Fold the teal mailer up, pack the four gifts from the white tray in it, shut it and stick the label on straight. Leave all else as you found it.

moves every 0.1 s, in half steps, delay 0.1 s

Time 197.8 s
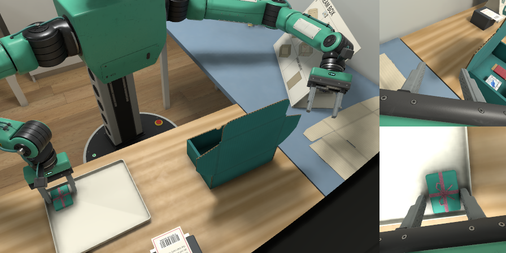C547 R411692358509599485414500449061e316630385 L598651402470549418406502535060e587642535

hold
hold
R499498502500500500496
hold
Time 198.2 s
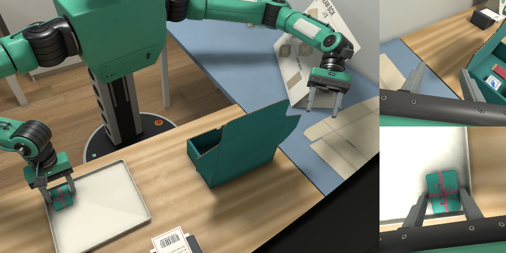C547 R411692358509598485414500449053e316630385 L597651402470549418406502535060e587642535

R499498502500500500496
hold
R499498502500500500496
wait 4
R508456501
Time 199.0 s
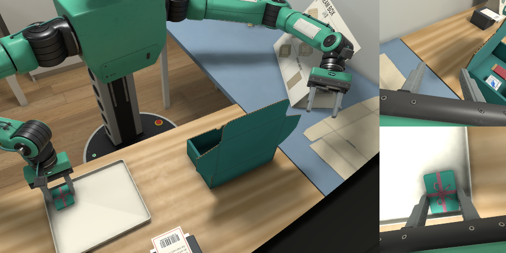C547 R411692358509598485414500449049e316630385 L598651402470549418406502535060e587642535

R524418504
R564418514500502500500e556480450
R602442521e593472422
R623460521e617476412
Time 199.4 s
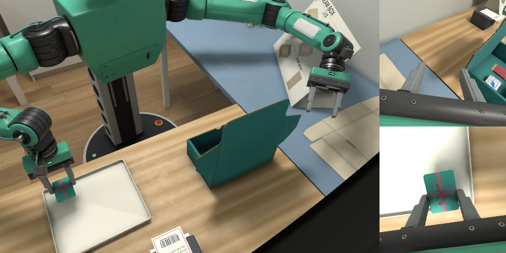C547 R417680359509598485414500450049e321628381 L597651402470549418406502535060e587641535

R627468523500502500500e627476421
R627470527
R626470525
R628470525499502497500
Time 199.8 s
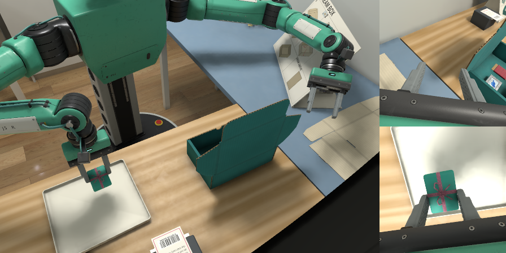C547 R443673364508599485413499451049e347622364 L598651402470549418406502535060e587642535

R626470525
R625470527e639476478
R624474530e633472488
R622482540
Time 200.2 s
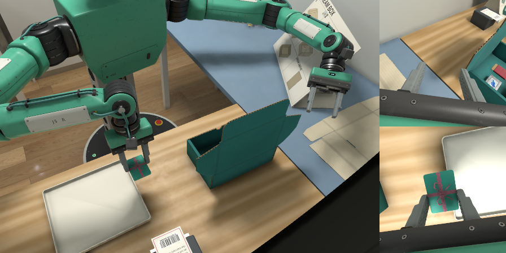C547 R470667368508599485412499452049e376617357 L598651402470549418406502535060e587641535

R620490550501502498500
R615496557
R613500561e627494523
R613502562e623492532
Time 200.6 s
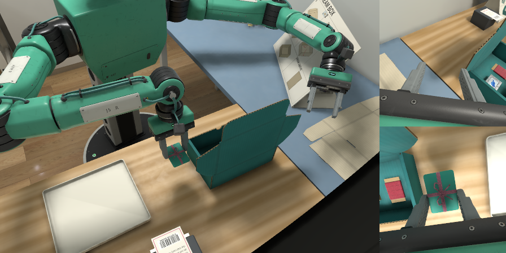C547 R496664378508599485412500453049e404614358 L598651402470549418406502535060e587641535

R607506560
R590526549499500497500
R568552535
R537588515
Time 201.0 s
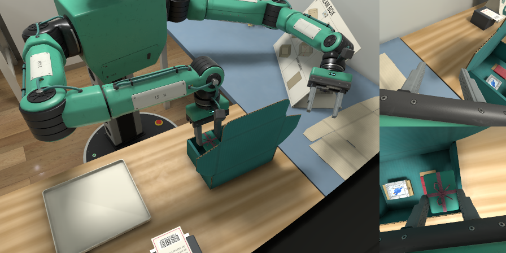C547 R519667390508599485412499453049e428614365 L598651402470549418406502535060e587642535

R514610502e522556505
R500596496
R496560498
R496528500
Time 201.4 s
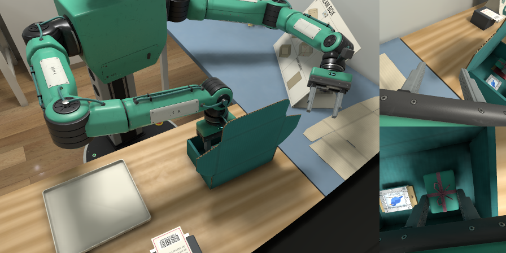C547 R525686392508598485412500453049e434624367 L598651402470549418406502535060e587641535

hold
hold
hold
hold
hold
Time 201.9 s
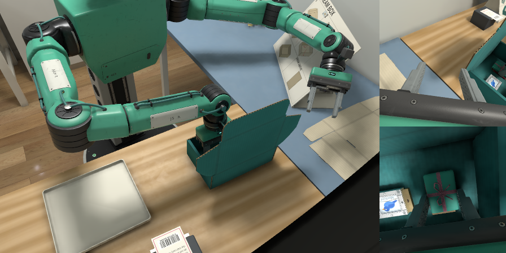C547 R524690392508598485412500453049e434626367 L598651402470549418406502535060e587641535

R496500498
hold
R496500498
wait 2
R498500499500500500516
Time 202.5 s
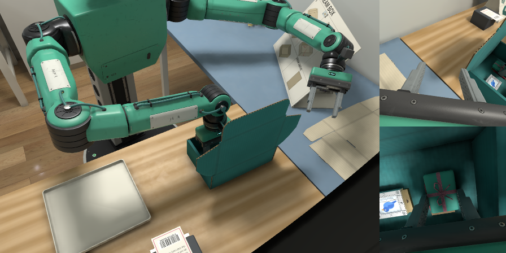C547 R524690392508598485412500453049e434626367 L598651402470549418406502535060e587641535

hold
hold
hold
R497470503
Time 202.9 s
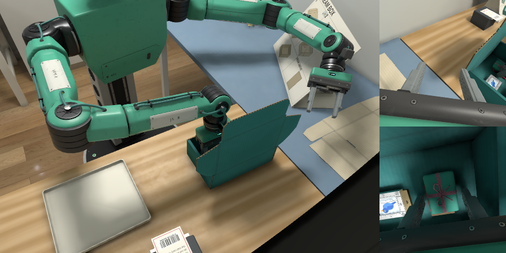C547 R524691392508598485412500453065e434626367 L598651402470549418406502535060e587641535

R497422503
R493398501498498499500
R491410501498496499500e491452501
R486434496500480496500
